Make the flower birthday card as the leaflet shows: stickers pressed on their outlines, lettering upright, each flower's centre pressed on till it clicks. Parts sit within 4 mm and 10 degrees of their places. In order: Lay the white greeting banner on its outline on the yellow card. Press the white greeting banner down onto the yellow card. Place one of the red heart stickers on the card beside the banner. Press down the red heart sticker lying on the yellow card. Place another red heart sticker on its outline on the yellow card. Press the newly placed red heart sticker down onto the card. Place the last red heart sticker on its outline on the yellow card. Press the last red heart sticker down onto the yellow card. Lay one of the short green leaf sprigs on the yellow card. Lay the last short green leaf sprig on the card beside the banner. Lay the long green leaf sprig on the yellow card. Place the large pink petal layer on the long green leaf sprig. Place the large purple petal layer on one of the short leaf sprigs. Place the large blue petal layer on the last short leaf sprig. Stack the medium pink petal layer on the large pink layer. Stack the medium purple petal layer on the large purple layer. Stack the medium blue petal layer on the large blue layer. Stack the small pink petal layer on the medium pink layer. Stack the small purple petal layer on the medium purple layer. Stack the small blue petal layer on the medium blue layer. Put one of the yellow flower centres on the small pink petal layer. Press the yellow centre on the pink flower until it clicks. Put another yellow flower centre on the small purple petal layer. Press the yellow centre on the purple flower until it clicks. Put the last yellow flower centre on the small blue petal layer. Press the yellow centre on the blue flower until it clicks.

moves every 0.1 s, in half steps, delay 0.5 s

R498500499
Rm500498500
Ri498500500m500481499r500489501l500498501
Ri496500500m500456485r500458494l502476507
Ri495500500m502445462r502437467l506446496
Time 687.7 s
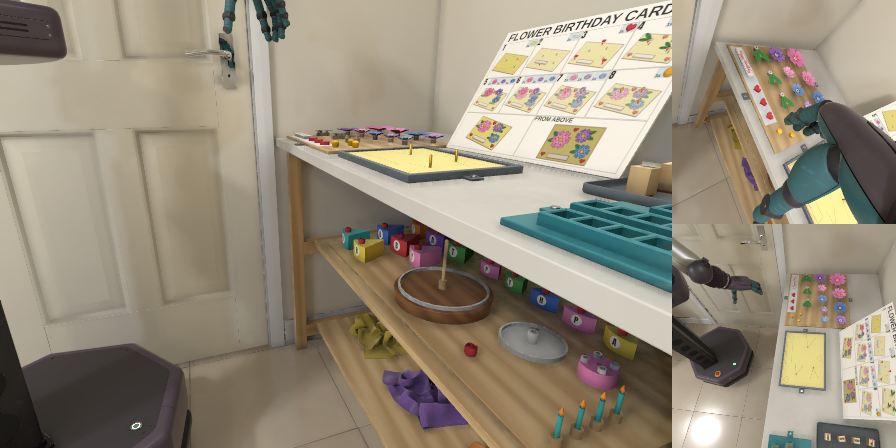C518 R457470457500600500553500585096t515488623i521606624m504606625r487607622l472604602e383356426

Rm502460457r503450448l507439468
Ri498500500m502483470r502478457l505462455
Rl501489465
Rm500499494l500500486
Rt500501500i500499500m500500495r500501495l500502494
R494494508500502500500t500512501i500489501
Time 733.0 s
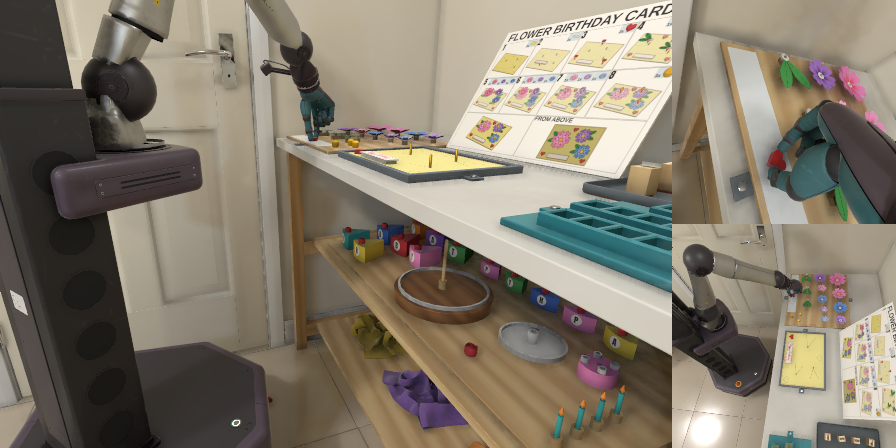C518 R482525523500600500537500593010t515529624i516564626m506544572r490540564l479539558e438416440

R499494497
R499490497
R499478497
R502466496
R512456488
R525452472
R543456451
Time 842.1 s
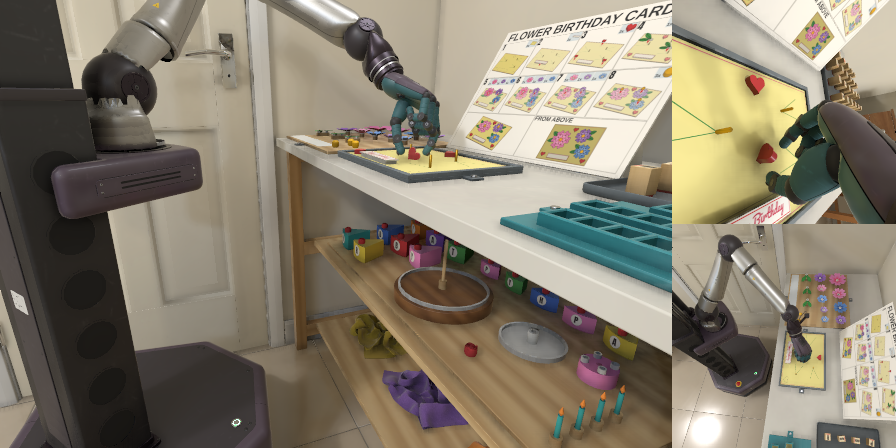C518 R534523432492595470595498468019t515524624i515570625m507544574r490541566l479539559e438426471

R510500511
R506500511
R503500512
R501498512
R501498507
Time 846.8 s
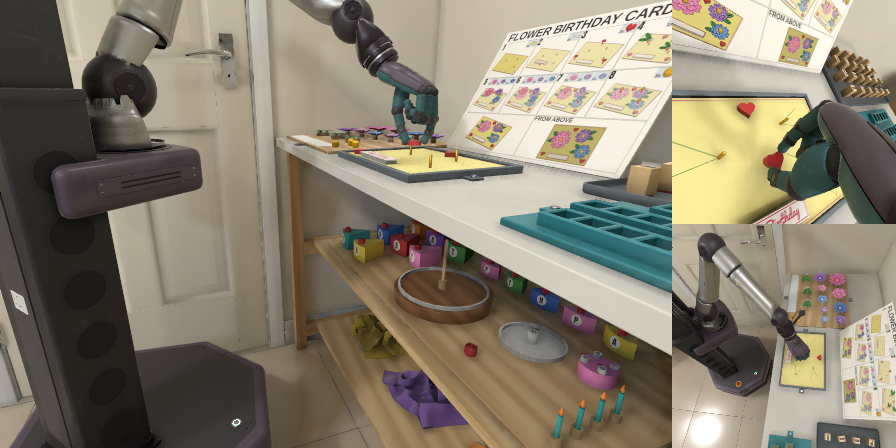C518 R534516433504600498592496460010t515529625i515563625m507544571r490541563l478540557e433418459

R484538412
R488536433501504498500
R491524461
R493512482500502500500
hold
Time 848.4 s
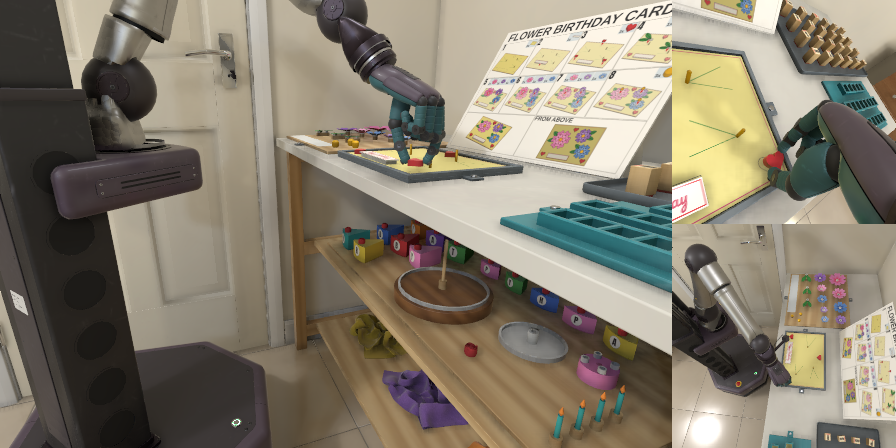C518 R529523402503600498588496453010t515529625i515563625m507544571r490541563l478540557e439417442

hold
Rt500502500i500499500
Rt501500500i500499500
Rt500498500i500502500
Rt500495500i500504500
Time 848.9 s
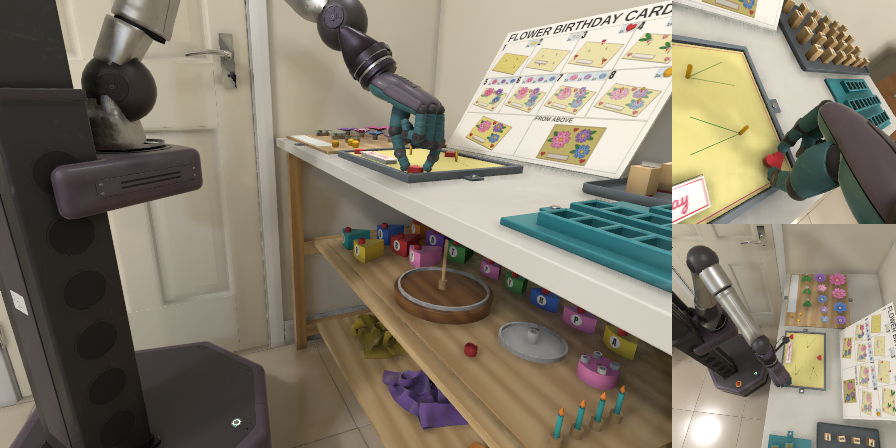C518 R529525401504600498588496453010t515529625i515563625m507544571r490541563l478540557e440417441

Ri500505500
Ri500504500m500500501r500500501l500500501
Rm500500502r500500502
hold
R500496500
R498488499
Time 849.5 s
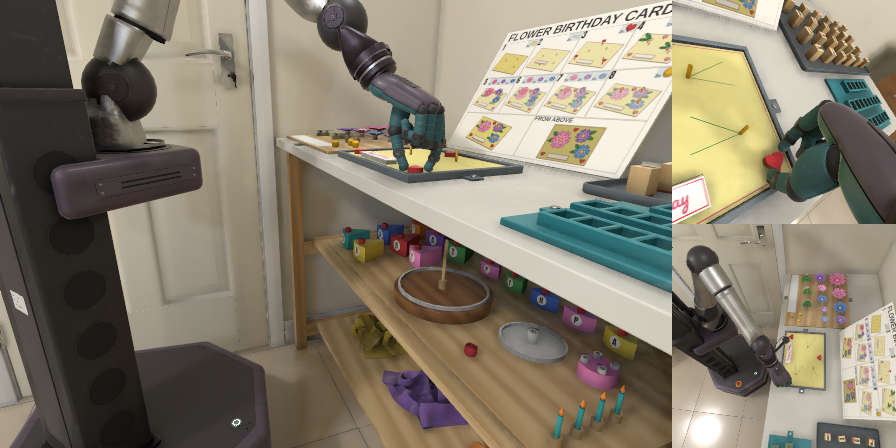C518 R529525402504600498588496453016t515525625i515567626m507544571r490541563l478540557e440417441

R496484500502500501500l501499501
R488484503504500506500m500500501r500500501
R479488508t500501500
R468492512502500505500l500500501
R466498513
R474504510
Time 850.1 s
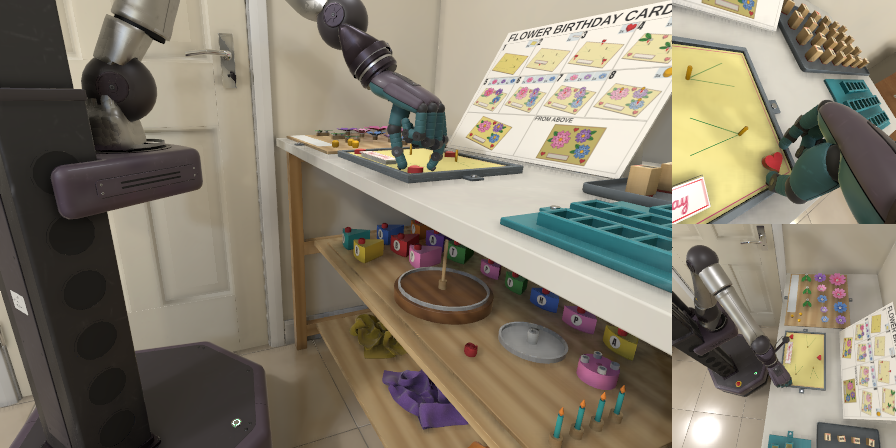C518 R529523402503600498588496453018t515524625i515569626m507544573r490541565l478540558e439417441

R485508504
R495510502
R497510501
hold
hold
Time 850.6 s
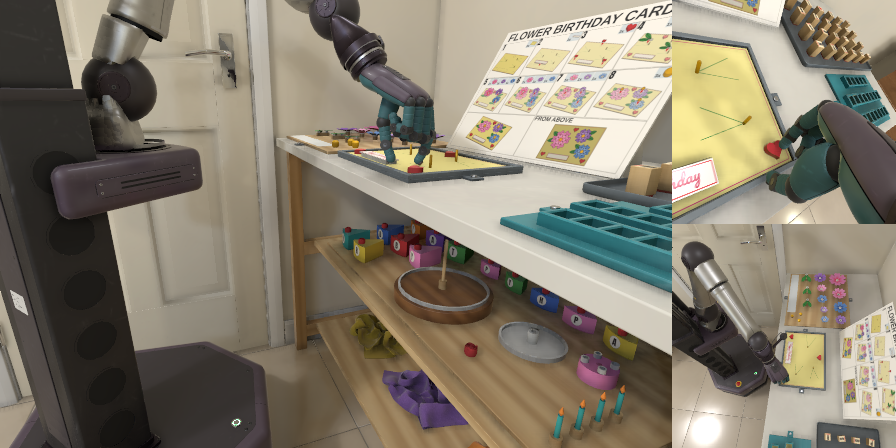C518 R523522404500600500588500453017t515525625i515569626m507544574r490541566l479539560e435415442

hold
R497502501
R497496501
R498488499i499501500
R498482499
hold
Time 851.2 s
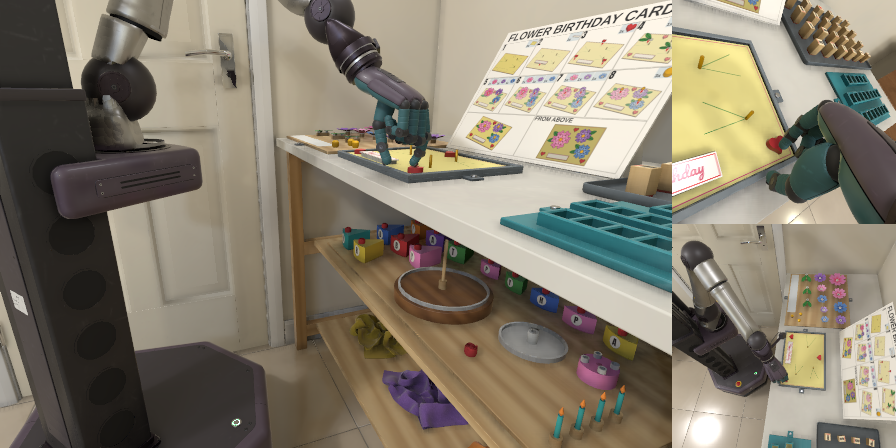C518 R523523404501600500588499453017t515525625i515569625m507544574r490541566l479539560e435415442

R498490499
Ri500499500
hold
hold
R500488500t500495500i500505500
R498476504500498500500t500483500i500517500
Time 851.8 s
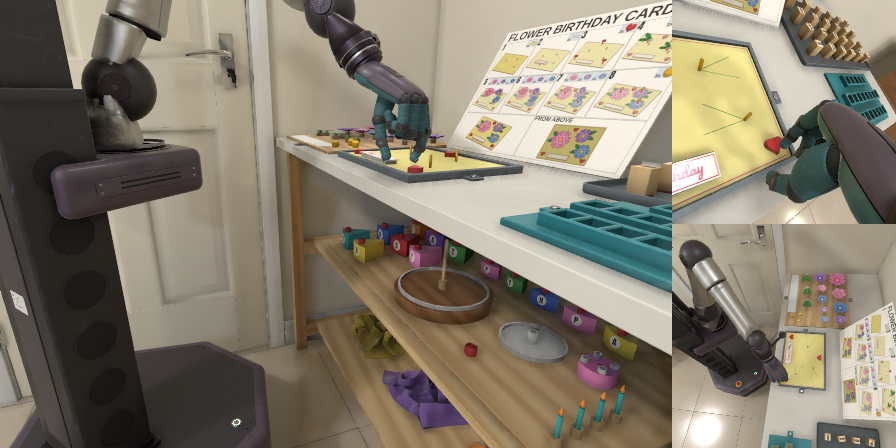C518 R523521404500600500588500453017t515525625i514570625m507544574r490541566l479539560e433415442

R496464518500490500500
R493460536500478500500
R490470561500464500500
R487484584501450503500
R485494605501438503500
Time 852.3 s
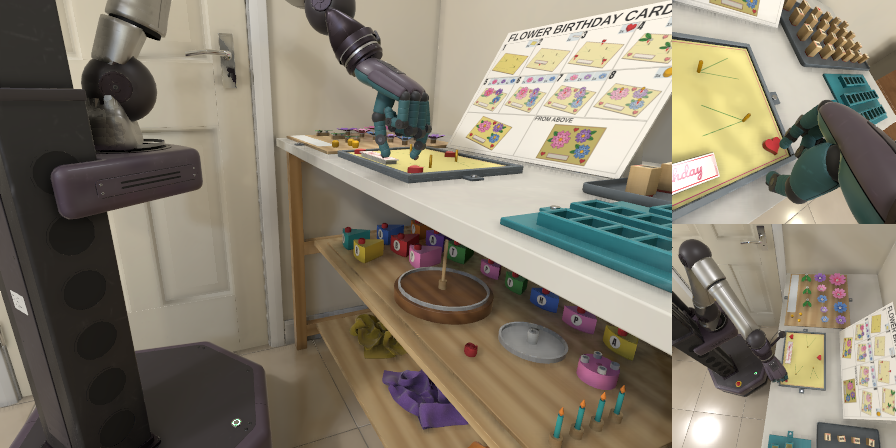C518 R523519404500600500589500454026t515519625i515576626m507544574r490541566l479539560e432414443

R482496616501430503500
R480496625500424500500
R480498629500422500500
R480500629502422501500
R480500629502424501500
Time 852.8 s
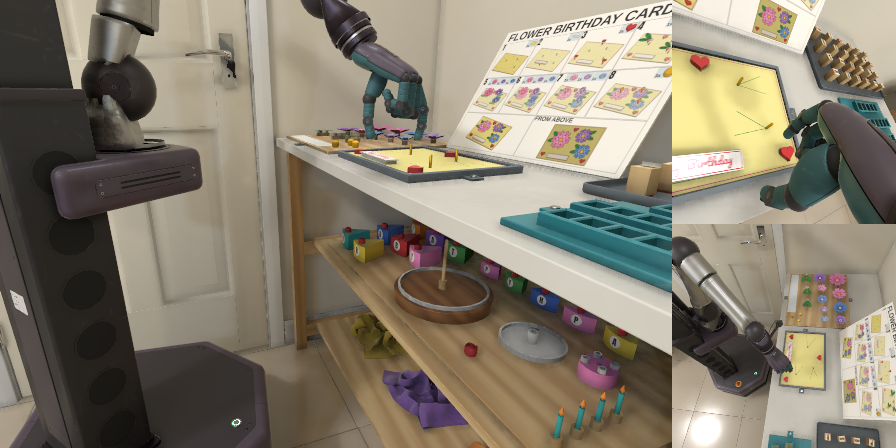C518 R521514418499600500598501480042t515508625i515586625m507544574r490541566l479539560e423411437

R480500629501424503500
R480498629501424503500
R482498630499422502500
R480500629502422501500
R480500629502422501500
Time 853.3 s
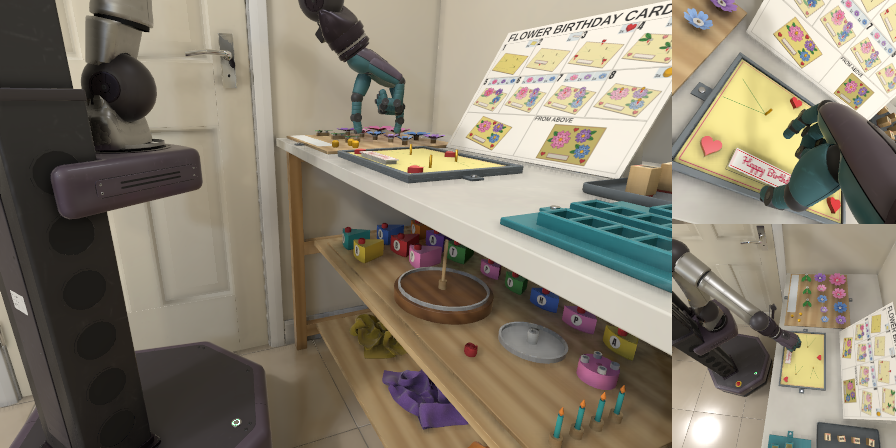C518 R517514445498600499593502536043t515507625i515586625m507544574r490541566l479539560e421410432

R480500629502424501500
R480498629499424502500
R479500628499424502500
R479500626500424500500
R480500625500426500500
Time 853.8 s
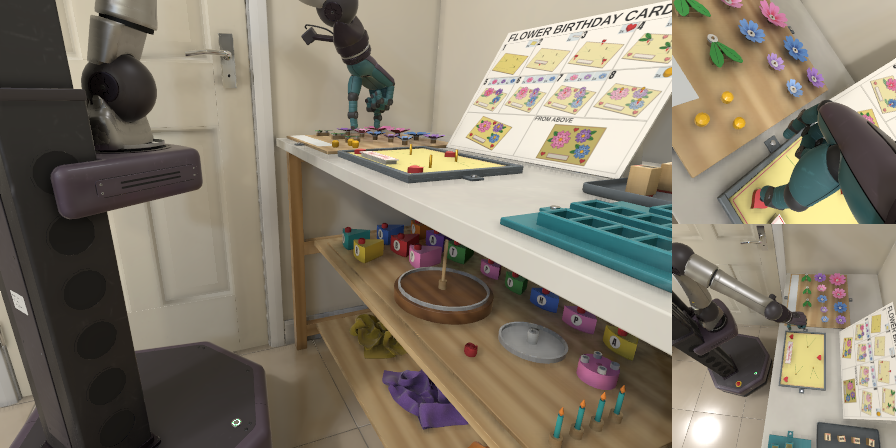C518 R513514473498600497559503581043t515507625i515586625m507544574r490541566l479539560e429413432

R481506618500430500500
R481514607498436499500
R484524587500448500500
R489528565500460500500
R492520538500476500500
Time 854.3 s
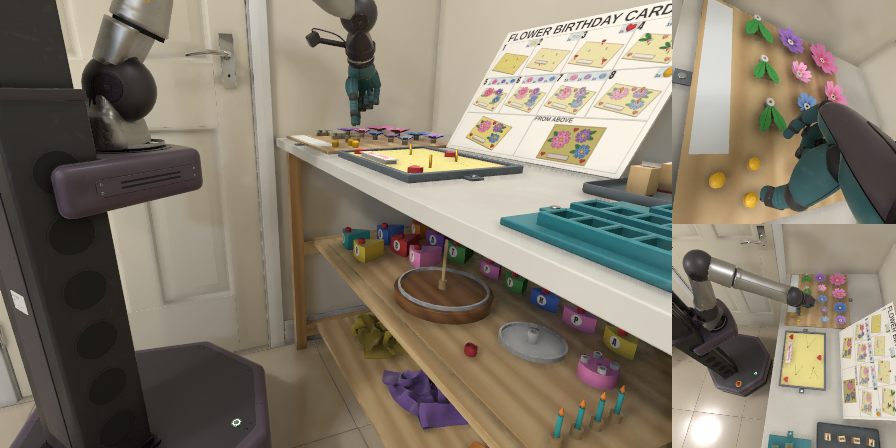C518 R510514501500600496506504600043t515508625i515586625m507544574r490541566l479539560e444419437

hold
hold
R498500499
hold
hold
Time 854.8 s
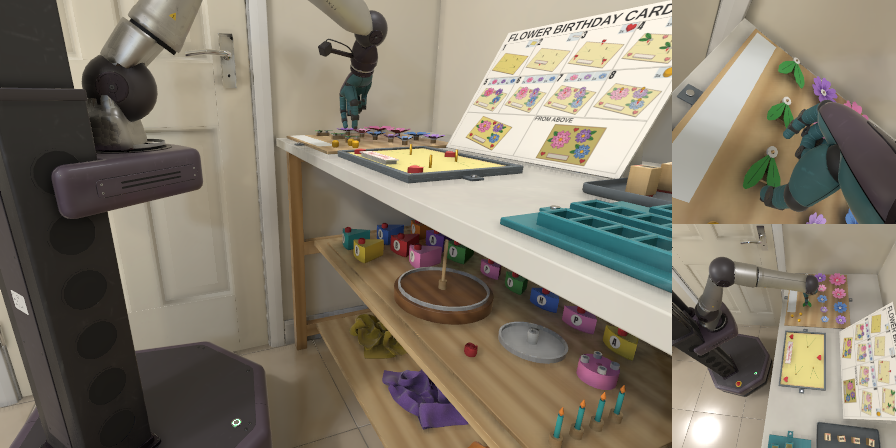C518 R507518519501600495469505595043t515508625i515586625m507544574r490541566l479539560e456428446

R501504494
R502512490
R502520490500498500500
R501524494
R499522497
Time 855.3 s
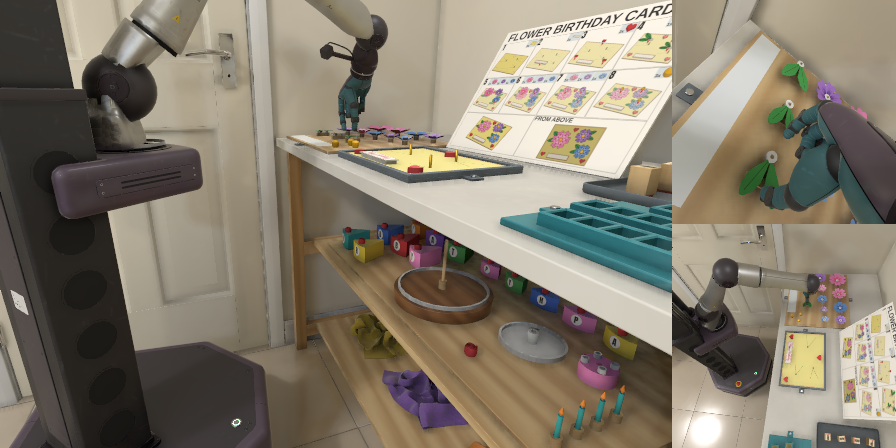C518 R507519519502600495468505594043t515508625i515586625m507544574r490541566l479539560e457428446

R499518497
hold
R498504499
R498500499
hold
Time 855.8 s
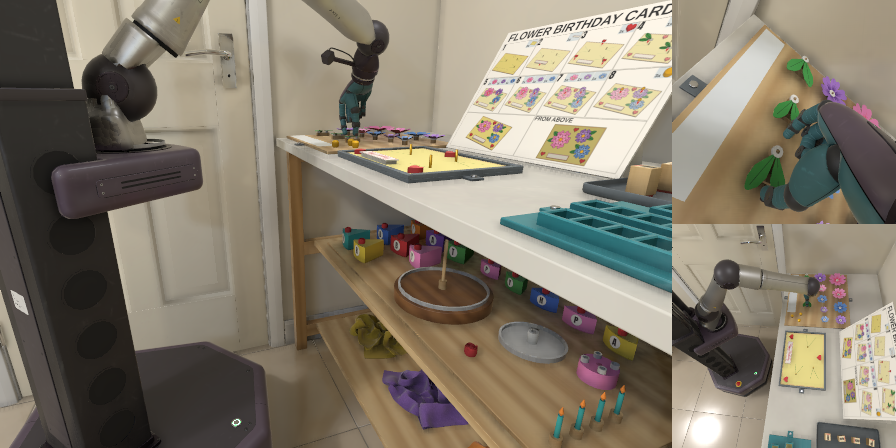C518 R507523518502600495467505594043t515508625i515586625m507544574r490541566l479539560e458430446

hold
Rt500504500i500495500
hold
Rt500504500i500495500
Rt500503500i500495500
Rt500503500i500495500
Rt500503500i500495500
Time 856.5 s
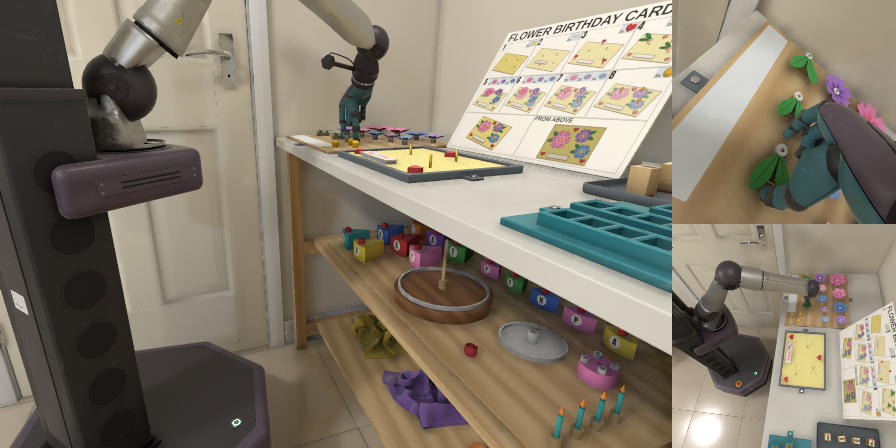C518 R507524518502600495467505594041t515508625i515585625m507544574r490541566l479539560e459430446

Rt500503500i500495500
Rt500504500i500494500
Rt500505500i500498500
Rt501501500i501498500
Rt501502499i501496499m500500499r500500499l500500499
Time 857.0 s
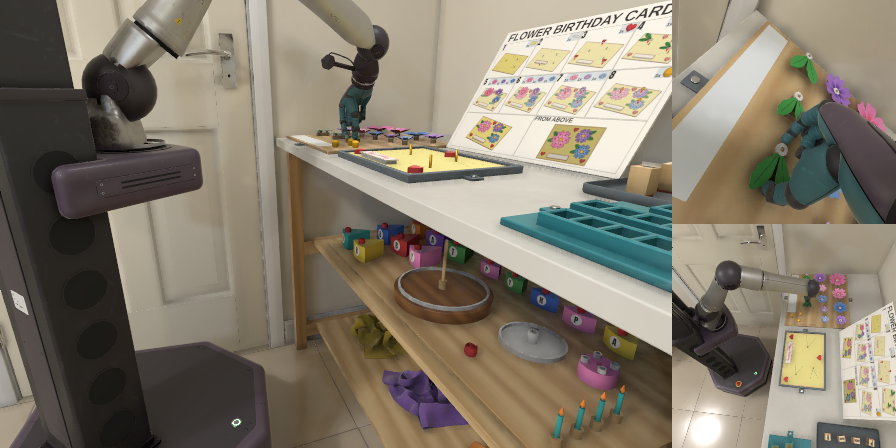C518 R507524518502600495467505594032t515514625i515577625m507544574r490541566l479539560e459430446

Rt501503499i501495499m500500498r500500498l500500498
Rt500504499m500500497r500500497
Rt500504500l500501498
hold
hold
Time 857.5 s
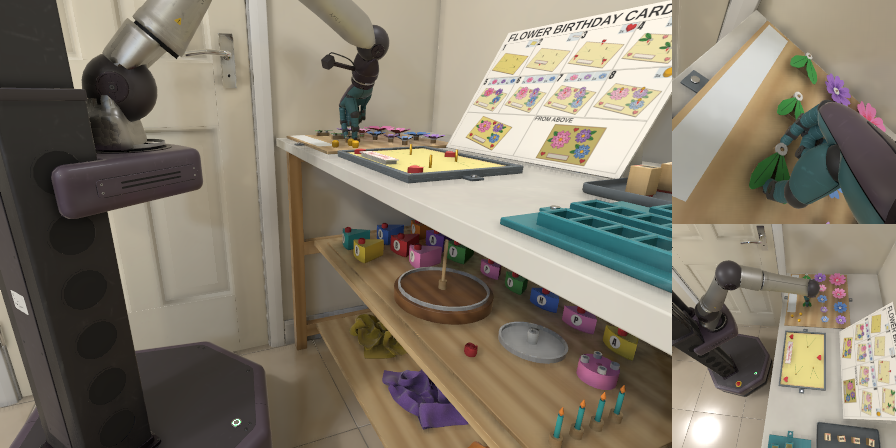C518 R507524518502600495467505594029t515515625i515574626m507544574r490541566l479539559e459430446

R498494499
R498488499
R498476499
R500468496e484488502
R505458483
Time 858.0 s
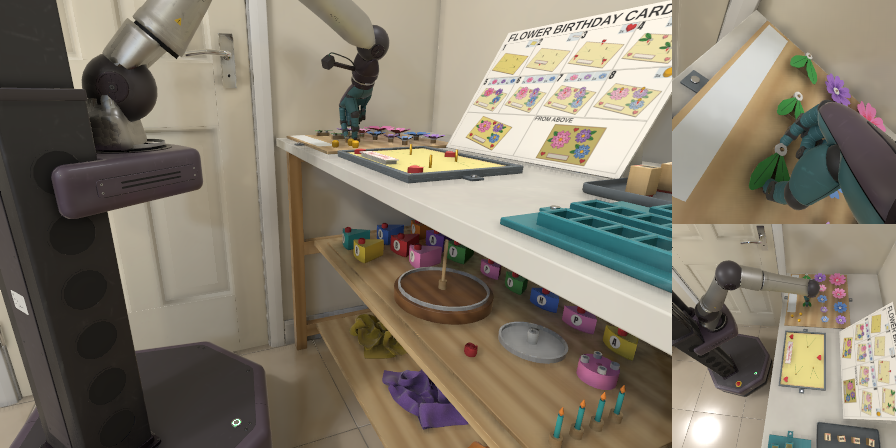C518 R507524518502600495467505594029t515515624i515573625m507544571r491541563l478540557e459430446

R515454467
R527458444500498500500
R538470423500496500500
R548484405500494500500
R555492395
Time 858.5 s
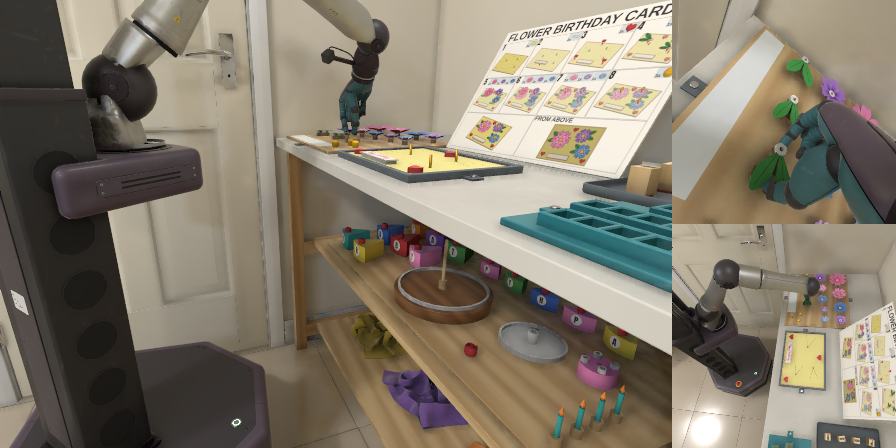C518 R507519517502600495467505594028t515515624i515573625m507544571r491541563l478540557e457428446

R557498390500496500500
R556500387500494500500
R557500385500494500500
R557498385500494500500
R557500385500494500500
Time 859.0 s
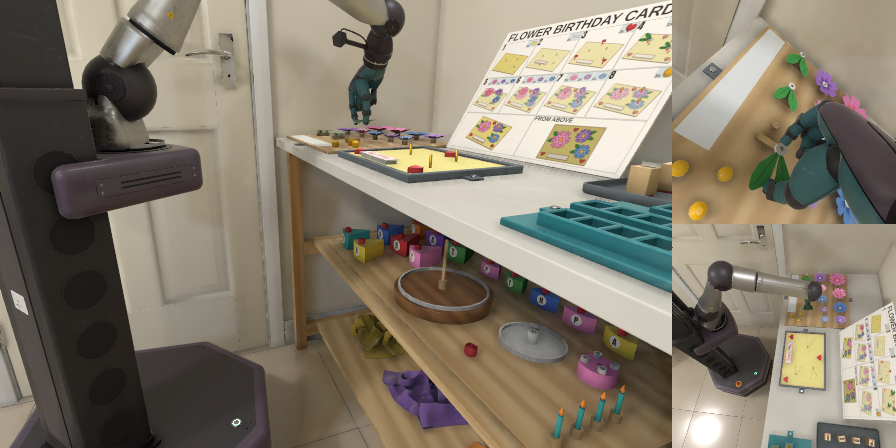C518 R516513501502600495464505593028t515515624i515573625m507544571r491541563l478540557e457428439

R556498387
R556500387500494500500
R556498387
R557500385498494499500
R556498387
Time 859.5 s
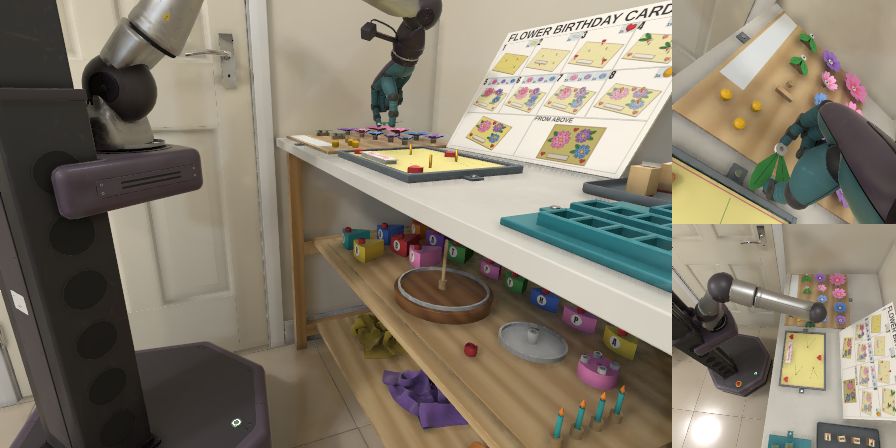C518 R528513477502600496461505592028t515515624i515573625m507544571r491541563l478540557e462432430

R556498387498494499500
R555500389500494500500
R550510395500494500500
R546522405
R536530422498496499500
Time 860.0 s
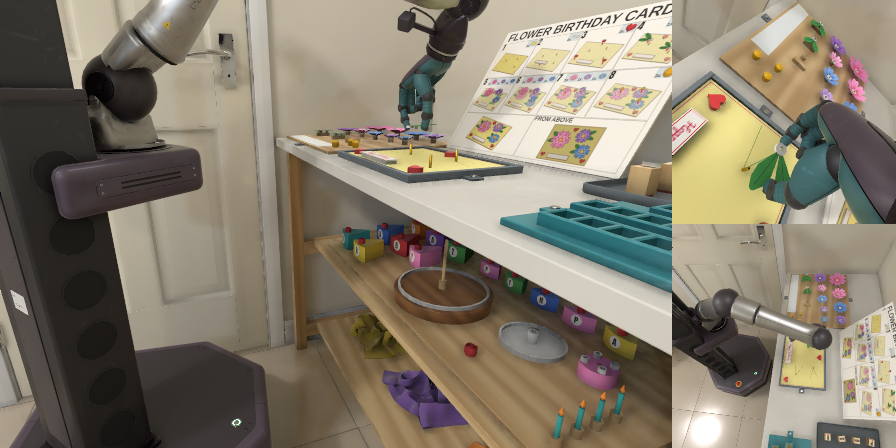C518 R541514452502600496457505590028t515515624i515573625m507544571r491541563l478540557e470441422

R528532440
R515522465
hold
hold
hold
